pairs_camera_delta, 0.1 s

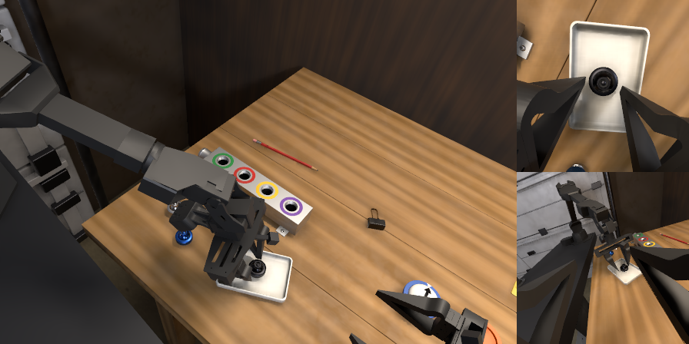R 133 173 420, -78 -45 44, 63 -52 58, 66. L -13 166 640, 20 69 70, -38 71 -59, 44. Camera 610, 9 -66 -74

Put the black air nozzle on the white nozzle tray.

R: position x=+0 y=+0 z=+0 | L: position x=-1 y=+0 z=+0 rotation rx=+0.1 ry=-0.2 rz=+0.2
